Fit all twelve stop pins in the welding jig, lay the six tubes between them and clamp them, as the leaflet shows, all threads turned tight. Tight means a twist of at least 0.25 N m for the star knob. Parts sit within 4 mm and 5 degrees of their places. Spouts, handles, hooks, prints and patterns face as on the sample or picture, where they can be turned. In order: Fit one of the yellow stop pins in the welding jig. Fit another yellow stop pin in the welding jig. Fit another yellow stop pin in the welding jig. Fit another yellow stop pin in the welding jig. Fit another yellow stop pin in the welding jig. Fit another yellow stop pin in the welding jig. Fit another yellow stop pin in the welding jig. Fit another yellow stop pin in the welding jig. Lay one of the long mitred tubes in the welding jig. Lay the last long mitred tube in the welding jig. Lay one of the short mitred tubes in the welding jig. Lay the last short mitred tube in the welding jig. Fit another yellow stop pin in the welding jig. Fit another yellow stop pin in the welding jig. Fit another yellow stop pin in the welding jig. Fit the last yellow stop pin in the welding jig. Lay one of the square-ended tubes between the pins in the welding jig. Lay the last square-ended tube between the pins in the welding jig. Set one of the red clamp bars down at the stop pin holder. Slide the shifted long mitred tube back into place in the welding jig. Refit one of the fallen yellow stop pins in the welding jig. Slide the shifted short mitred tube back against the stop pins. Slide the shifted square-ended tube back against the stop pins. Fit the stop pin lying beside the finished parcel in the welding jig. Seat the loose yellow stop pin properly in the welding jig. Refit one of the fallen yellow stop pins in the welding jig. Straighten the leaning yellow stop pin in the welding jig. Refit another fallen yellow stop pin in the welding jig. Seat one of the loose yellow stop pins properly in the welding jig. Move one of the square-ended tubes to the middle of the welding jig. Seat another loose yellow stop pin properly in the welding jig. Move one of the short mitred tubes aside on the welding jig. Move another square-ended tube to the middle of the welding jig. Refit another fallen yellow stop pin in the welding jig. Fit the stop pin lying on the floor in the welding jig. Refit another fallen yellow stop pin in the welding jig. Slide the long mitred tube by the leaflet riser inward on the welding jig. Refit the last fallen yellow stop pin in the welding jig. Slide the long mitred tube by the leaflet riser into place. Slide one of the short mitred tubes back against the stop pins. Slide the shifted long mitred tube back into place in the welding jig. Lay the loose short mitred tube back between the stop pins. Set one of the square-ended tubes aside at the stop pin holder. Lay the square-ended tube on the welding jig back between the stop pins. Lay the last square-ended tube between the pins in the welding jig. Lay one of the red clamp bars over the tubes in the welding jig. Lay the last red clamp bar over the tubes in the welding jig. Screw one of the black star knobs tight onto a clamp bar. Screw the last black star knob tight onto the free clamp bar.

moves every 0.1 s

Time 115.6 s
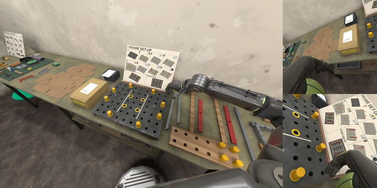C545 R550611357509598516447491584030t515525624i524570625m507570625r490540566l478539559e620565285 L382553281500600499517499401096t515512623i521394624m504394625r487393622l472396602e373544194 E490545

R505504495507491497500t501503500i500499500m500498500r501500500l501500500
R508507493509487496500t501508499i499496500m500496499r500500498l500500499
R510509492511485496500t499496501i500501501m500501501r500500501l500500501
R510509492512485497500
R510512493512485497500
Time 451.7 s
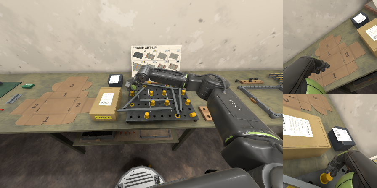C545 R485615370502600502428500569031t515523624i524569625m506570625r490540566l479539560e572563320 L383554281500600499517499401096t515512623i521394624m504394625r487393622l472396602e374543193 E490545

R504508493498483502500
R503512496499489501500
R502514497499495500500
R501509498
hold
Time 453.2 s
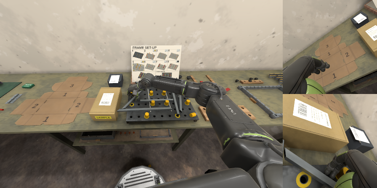C545 R486629368500600499417500556023t515528624i524566625m506566625r490540566l479539560e573571319 L383554281500600499517499401096t515512623i521394624m504394625r487393622l472396602e374543193 E490545

Ri500501501r500500501
Rt500499500
Rt500506500i500495500m500495500
R501499499
Ri500494500m500495500
Rt500505500i500495500m500495500
R501499499t500505500i500495500m500495500
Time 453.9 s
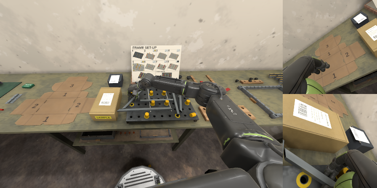C545 R486629368500600499417500556013t515533625i524561626m506561626r490540567l479539560e573571319 L383554281500600499517499401096t515512623i521394624m504394625r487393622l472396602e374543193 E490545

Rt500501500i500499500m500499500
R501499499500499500500t500507497i499497498m500498498r500500499l500500499
Rt501514495i499494498m500495497r500500497l501500497
R501498500t502519493i498491497m499492496
R501491500t502517494r500500497
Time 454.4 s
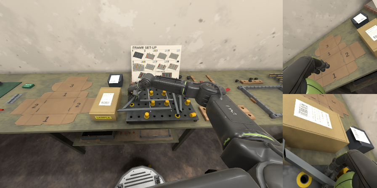C545 R486629368500600499416501555010t515534624i524560626m507560625r490540564l479539558e573571319 L383554281500600499517499401096t515512623i521394624m504394625r487393622l472396602e374543193 E490545

R501484500r500500497l501500497e501489502
R501476500i499491497r500500497
R502472502500501500500r500500497
R507477505500507500500r500500497l500500498
R513484509500513500500
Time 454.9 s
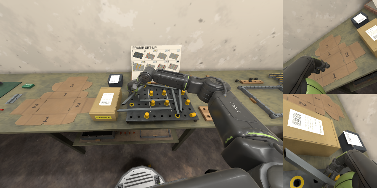C545 R487619369500600499419501558010t515535624i524560626m506560625r491540560l479539555e574565320 L383554281500600499517499401096t515512623i521394624m504394625r487393622l472396602e374543193 E490545

R516491512500516500500r500501497l500500498
R517496513500518500500
R517499512501519500500
R518499512501519500500r499501499l500501499
R518498513500518500500
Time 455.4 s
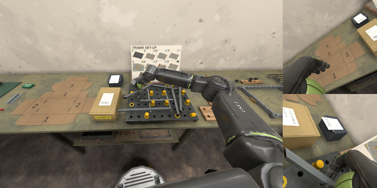C545 R496617376500600500442500581010t515535624i524560626m506560625r490541557l479539552e577564319 L383554281500600499517499401096t515512623i521394624m504394625r487393622l472396602e374543193 E490545

R517498513500518500500e501496500
R517498513500518500500r500501499l500501499e499496501
R517499512500518500500e498498501
R517499512500518500500e497500501
R517499512501519500500e497499501
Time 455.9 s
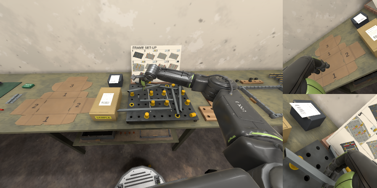C545 R504617382500600499469501595010t515535624i524560626m506560625r490542556l478541551e577563319 L382554281500600499517499401096t515512623i521394624m504394625r487393622l472396602e374543193 E490545

R517500512500518499500
R516501511500516499500
R511506507500512500500
R506510503500507500500
R503507501
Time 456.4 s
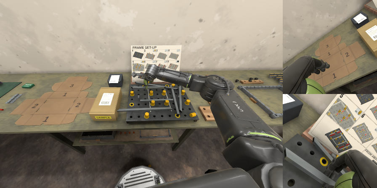C545 R511620388500600499497501600010t515535624i524560626m506560625r490542556l478541551e575564319 L382554281500600499517499401096t515512623i521394624m504394625r487393622l472396602e374543193 E490545

hold
R501499499
hold
hold
hold
R501501499502500499500
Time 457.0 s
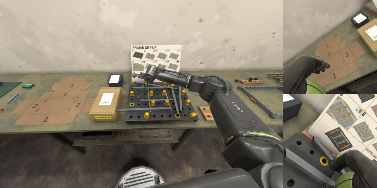C545 R511621388500600499497501600010t515535624i524560626m506560625r490542556l478541551e575564319 L382554281500600499517499401096t515512623i521394624m504394625r487393622l472396602e374543193 E490545

R500503499503500498500
R500508498503501498500
R501512498502501499500
R502514499
R501513500
